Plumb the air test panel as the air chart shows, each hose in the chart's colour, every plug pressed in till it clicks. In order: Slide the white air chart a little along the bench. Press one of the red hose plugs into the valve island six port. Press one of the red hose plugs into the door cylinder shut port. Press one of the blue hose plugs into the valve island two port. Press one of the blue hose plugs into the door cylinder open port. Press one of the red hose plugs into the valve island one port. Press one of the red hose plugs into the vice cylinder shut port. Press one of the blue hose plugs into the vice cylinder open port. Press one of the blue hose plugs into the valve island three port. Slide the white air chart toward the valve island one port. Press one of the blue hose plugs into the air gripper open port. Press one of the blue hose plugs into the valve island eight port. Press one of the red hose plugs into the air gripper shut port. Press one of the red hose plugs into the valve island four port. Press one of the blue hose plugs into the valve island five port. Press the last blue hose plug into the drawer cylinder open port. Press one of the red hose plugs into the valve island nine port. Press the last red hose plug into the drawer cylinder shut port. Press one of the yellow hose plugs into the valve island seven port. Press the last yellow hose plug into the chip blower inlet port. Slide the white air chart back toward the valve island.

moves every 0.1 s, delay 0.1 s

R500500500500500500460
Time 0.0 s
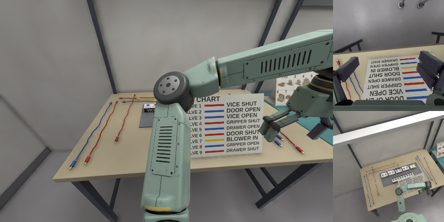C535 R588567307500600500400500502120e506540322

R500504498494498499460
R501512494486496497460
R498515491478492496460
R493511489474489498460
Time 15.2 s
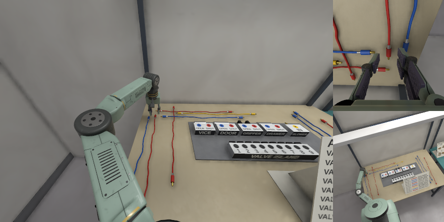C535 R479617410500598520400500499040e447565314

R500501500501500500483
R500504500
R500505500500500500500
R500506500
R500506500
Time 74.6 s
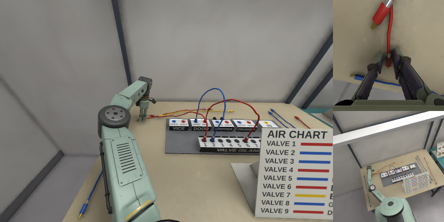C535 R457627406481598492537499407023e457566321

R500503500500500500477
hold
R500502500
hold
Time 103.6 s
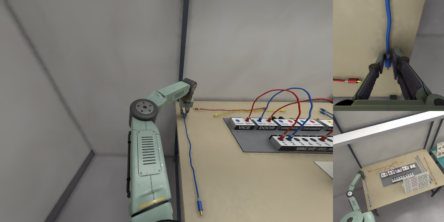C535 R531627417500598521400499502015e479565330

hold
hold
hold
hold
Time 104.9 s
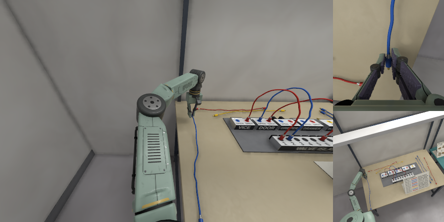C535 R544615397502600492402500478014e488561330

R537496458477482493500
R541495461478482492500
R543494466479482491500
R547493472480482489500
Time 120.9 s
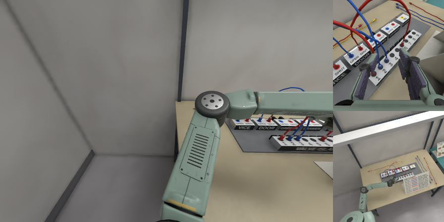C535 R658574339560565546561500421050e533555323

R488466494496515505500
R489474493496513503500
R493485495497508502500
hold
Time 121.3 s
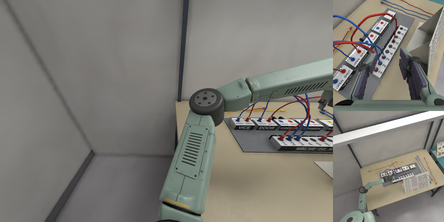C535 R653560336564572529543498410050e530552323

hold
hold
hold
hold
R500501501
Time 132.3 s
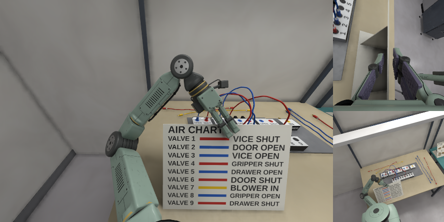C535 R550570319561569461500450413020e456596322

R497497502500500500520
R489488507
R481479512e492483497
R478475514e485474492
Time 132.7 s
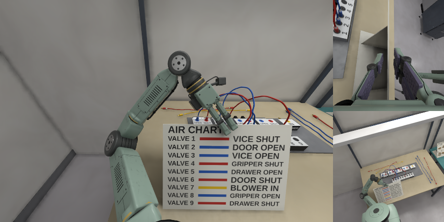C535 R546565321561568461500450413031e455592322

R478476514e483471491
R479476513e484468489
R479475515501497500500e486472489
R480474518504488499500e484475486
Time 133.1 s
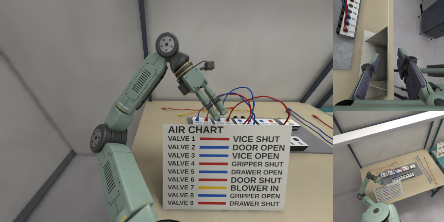C535 R537554327562569462501451413040e448580317

R478470521507479499500
R472464524509473500500
R464458526509469500500
R458456525508467500500
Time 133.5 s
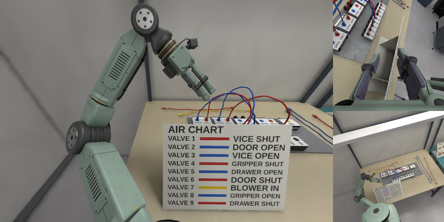C535 R525539338570571495533461414040e438567306

R454455522506467500500
R451454518505467498500
R450456514503469496500
R448456512502470494500
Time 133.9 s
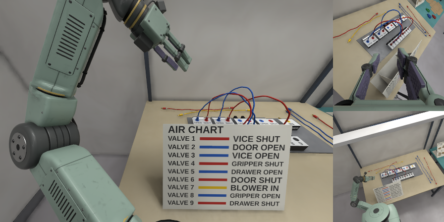C535 R504520345565568533569464437040e430554290

R448456509501471492500
R448456506500472489500
R446456503500473486500e494486472
R446458502498475482500e497491482
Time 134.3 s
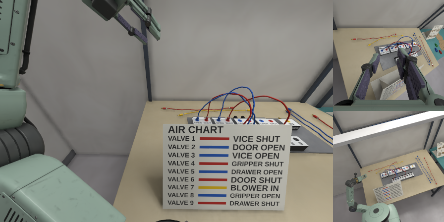C535 R481501348556559558582452469040e427545276

R446460502497478478500e498492485
R446463503495481474500e499493487
R450468503494485472500
R457475505494491471500
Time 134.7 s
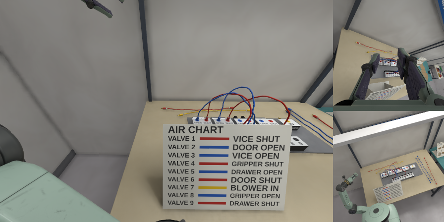C535 R458485349557543570564424495040e426542270

R467481506494496473500
R476488507495499478500
R485492505497500484500
R493497503499500492500
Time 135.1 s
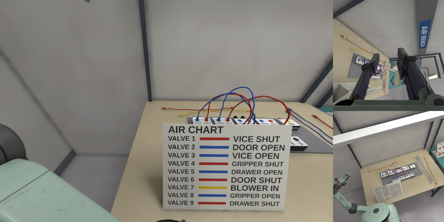C535 R447479351566528570536407503040e427542272

hold
hold
R500500500500500500500
hold
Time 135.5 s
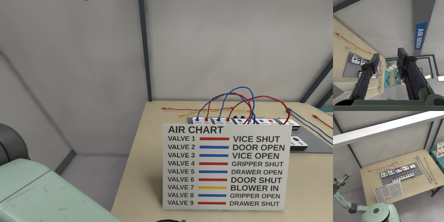C535 R447479351567527570534406503040e427543273

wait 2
B500499500
B500497500
B500494500
B501492500
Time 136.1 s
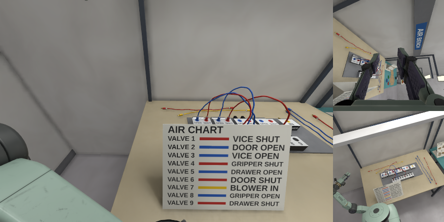C535 R447479351567526570534406503040e427543273

B501491500
B501489500
B501487500
B501485500
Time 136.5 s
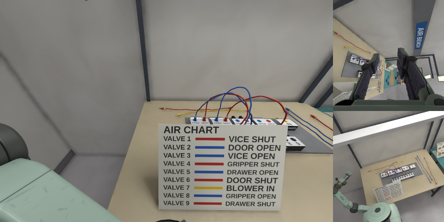C535 R447479351567526570534406503040e428543273

B501484500
B501482500
B501480500
B501478500
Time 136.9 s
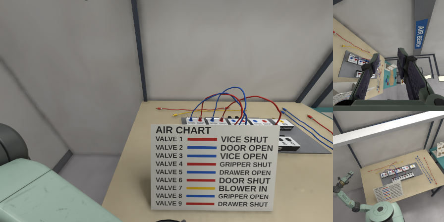C535 R447479351567526570534406503040e428543273

B501476500
B502475500
B502473500
B502471500
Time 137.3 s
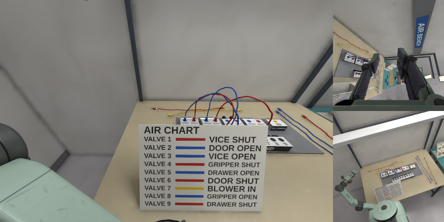C535 R447478351567526570534406503040e428543273

B502469500
B502469500
B502467500
B502466500
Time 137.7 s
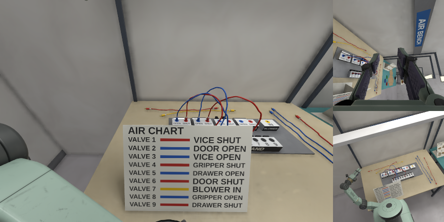C535 R447478351567527570534406503040e428543273

B502464500
B502463500
B502462500
B503461500
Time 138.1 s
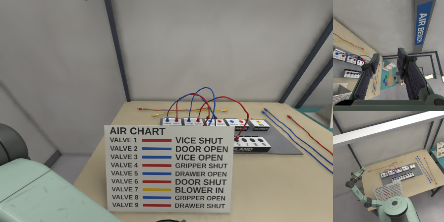C535 R447478351567526570534406503040e429543273

B503460500
B503459500
B502458500
B502458500
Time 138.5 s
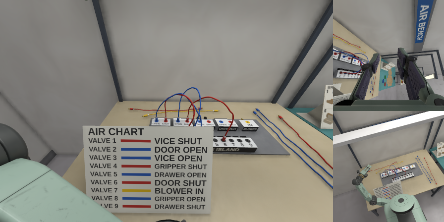C535 R447478351567527570534406503040e429543273

B503456500
B503456500
B503454500
B503455500
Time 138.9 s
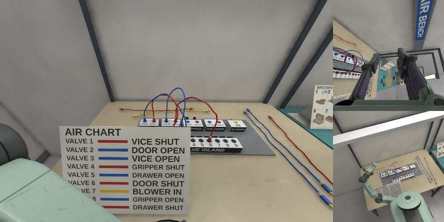C535 R447479351567527570534406503040e429543273

B503453500
B503454500
B503454500
B503453500
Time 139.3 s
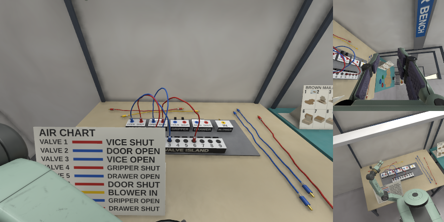C535 R447478351567527570534406503040e429543273

B503451500
B503452500
B503452500
B503452500
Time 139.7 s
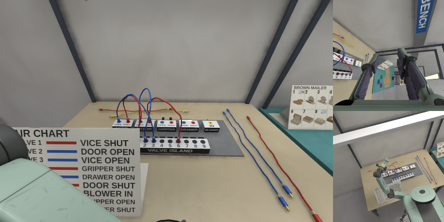C535 R447478351567527570534406503040e429543273

B503453500
B503454500
B503454500
B503453500
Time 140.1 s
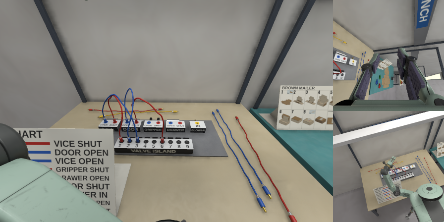C535 R447478351567527570534406503040e429543273

B503453500
B503455500
B503455500
B503456500
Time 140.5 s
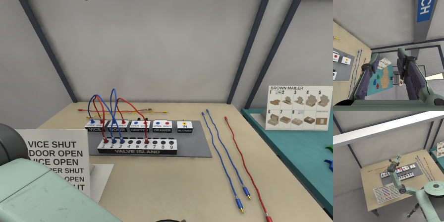C535 R447478351567526570534406503040e429543273

B503456500
B502457500
B502459500
B503460500
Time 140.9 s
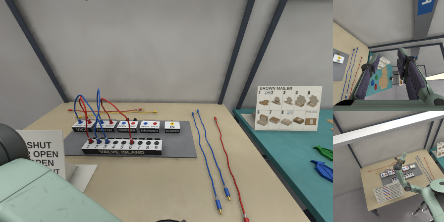C535 R447479351567527570534406503040e429543273

B503461500
B502462500
B502463500
B502464500
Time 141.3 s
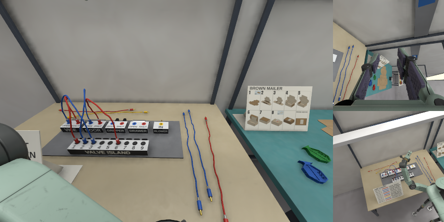C535 R447479351567527570534406503040e429543273

B502465500
B502466500
B502468500
B502470500
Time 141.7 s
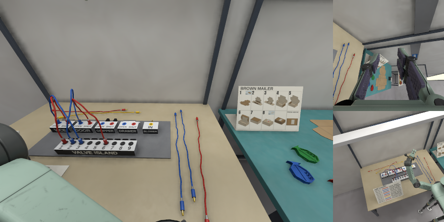C535 R447478351567527570534406503040e428543273

B502472500
B502473500
B502475500
B502477500
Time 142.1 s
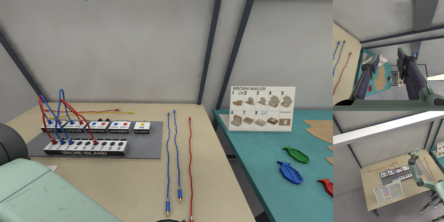C535 R447478351567527570534406503040e428543273

B501478500
B501479500
B501481500
B501483500
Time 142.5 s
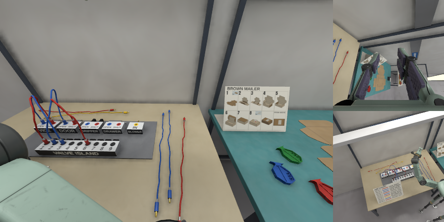C535 R447478351567527570534406503040e427543273

B501485500
B501487500
B501489500
B501491500
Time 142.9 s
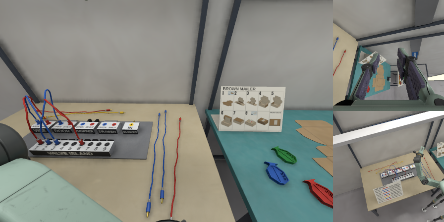C535 R447478351567527570534406503040e427543273

B500493500
B500495500
B500497500
hold
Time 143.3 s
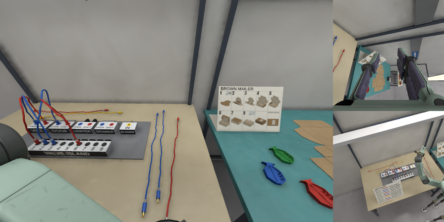C535 R447478351567527570534406503040e427543273

hold
hold
hold
hold
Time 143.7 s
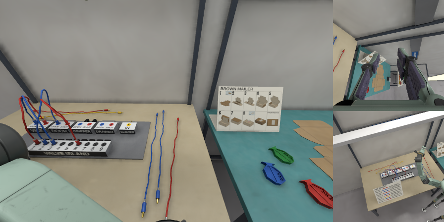C535 R447478351567527570534406503040e427543273

R490504513499503489500
R480509526498507477500
R474514538498510468500
R475513540498511465500
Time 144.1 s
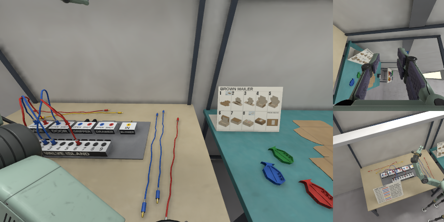C535 R440482360577507563507400503040e426550281

R477511540497512462500
R479510539497513462500
R481510539497514462500
R484508536497515464500
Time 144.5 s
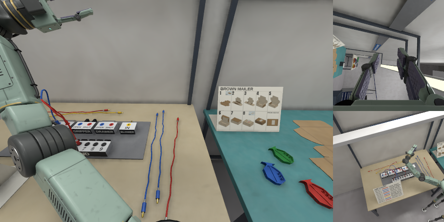C535 R431486377581465548455412512040e430563296

R487507533497516464500
R489505531497517465500
R490505530498519465500
R492503526499520466500
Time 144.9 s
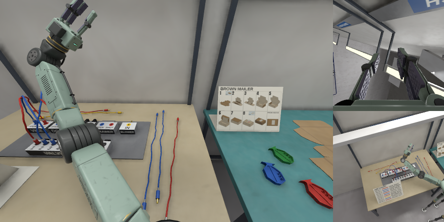C535 R426489390563429531423445532040e439572309

R493503524500521467500
R493503523500523468500
R494504521501524468500
R495504519503525469500
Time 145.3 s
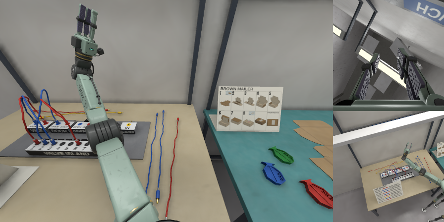C535 R423490400530406515421484559040e451577319

R496506518504525470500
R497506516505526470500
R497510516507526471500
R498511516508526472500
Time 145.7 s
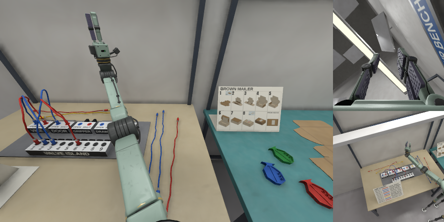C535 R421494408491400504448508585040e464579327

R500512515509526472500
R501515515511527471500
R501517514512525472500
R501518514513524472500
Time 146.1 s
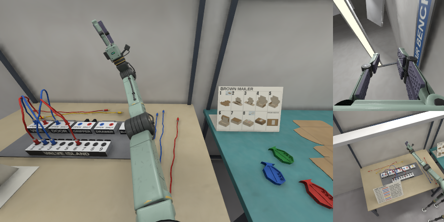C535 R422501415452412501488507599040e479579332

R503520514515523472500
R504523513516522472500
R505526513517521471500
R507529514518520470500
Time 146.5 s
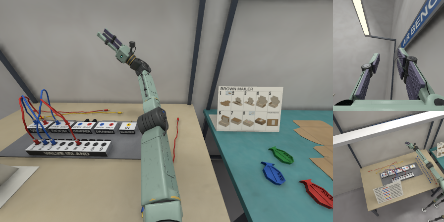C535 R423511421421439505520482596040e490575333

R510531514518519470500
R511533513519517469500
R513536512518514469500
R515537511519512468500
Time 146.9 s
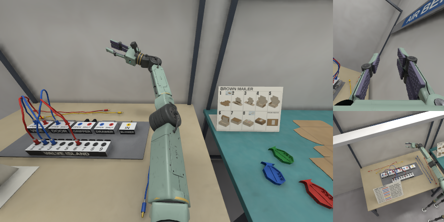C535 R428526427404476516527446580040e501571333

R517539510519510467500
R519540508519508466500
R521542506517505466500
R523545505517503464500
